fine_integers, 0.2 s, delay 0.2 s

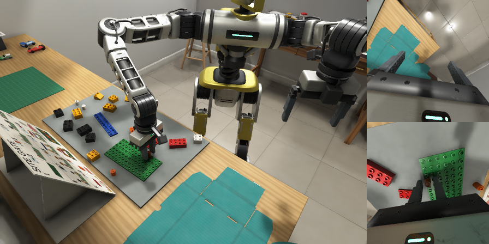R 463 -286 33, 0 0 -100, 88 -47 0, 27. L 499 157 286, 0 0 -100, 0 100 0, 110. Base. Camera 991 -116 661, -75 -7 -66, -13 99 3
46265,-28574,3290,-26925,-16178,38,2739,49937,15705,28600,-18,31414,-1,11000,0,0,0

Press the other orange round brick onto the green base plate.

46656,-28921,5478,-27068,-15944,31,2740,49931,15696,28598,-14,31414,0,11000,-2,-2,2
